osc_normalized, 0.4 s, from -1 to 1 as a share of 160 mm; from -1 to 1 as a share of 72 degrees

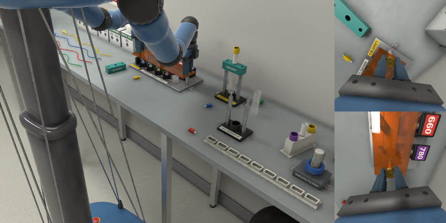R 620 -6 84, 0 0 -100, 99 11 0, 24. L 670 335 83, 0 0 -100, 97 26 0, 24. Base. Camera -565 -799 824, 66 50 -56, 61 -79 0

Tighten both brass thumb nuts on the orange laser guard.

[0.000, 0.000, 0.000, -0.003, -0.002, -0.067, 0.99, 0.004, 0.005, 0.000, -0.004, -0.002, -0.069, 1.00, 0.000, 0.000, 0.000]
